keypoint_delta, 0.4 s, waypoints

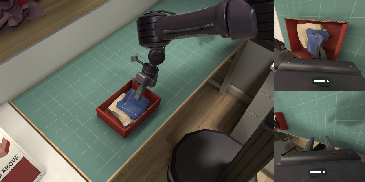R 424 857 1061, -36 84 -40, 56 54 63, 39. L 30 926 686, -34 86 -38, 57 51 64, 3. Base. Camera 979, 2 79 61, 100 -3 0

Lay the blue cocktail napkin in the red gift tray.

R500500500500500500500500500 L499503499516510517503504503 B500500500
